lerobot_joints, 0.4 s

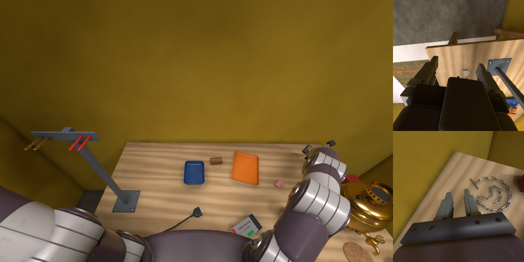R joints 43 54 37 37 -43 5 -127, 554 -662 870, 50 -54 -67, -78 -62 -9, 28. L joints 78 11 21 116 0 32 -4, 127 497 947, 0 0 -100, 96 -28 0, 94. Torso joints 685. Base. Camera 23 0 1567, 72 0 -70, 1 -100 0
{"right_j1.pos": 42.8, "right_j2.pos": 54.4, "right_j3.pos": 37.1, "right_j4.pos": 37.3, "right_j5.pos": -42.9, "right_j6.pos": 4.8, "right_j7.pos": -127.4, "right_grip.pos": 30, "left_j1.pos": 77.8, "left_j2.pos": 11.3, "left_j3.pos": 20.6, "left_j4.pos": 116.3, "left_j5.pos": 0.1, "left_j6.pos": 32.1, "left_j7.pos": -4.5, "left_grip.pos": 100, "t1.pos": 684.9, "forward.pos": 0.0, "left.pos": 0.0, "turn_left.pos": 0.0}

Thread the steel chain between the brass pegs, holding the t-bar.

{"right_j1.pos": 46.8, "right_j2.pos": 78.5, "right_j3.pos": 10.9, "right_j4.pos": 37.0, "right_j5.pos": -40.0, "right_j6.pos": 5.7, "right_j7.pos": -136.2, "right_grip.pos": 30, "left_j1.pos": 77.8, "left_j2.pos": 11.3, "left_j3.pos": 20.6, "left_j4.pos": 116.3, "left_j5.pos": 0.1, "left_j6.pos": 32.0, "left_j7.pos": -4.4, "left_grip.pos": 100, "t1.pos": 684.9, "forward.pos": 0.1, "left.pos": 0.0, "turn_left.pos": 0.0}
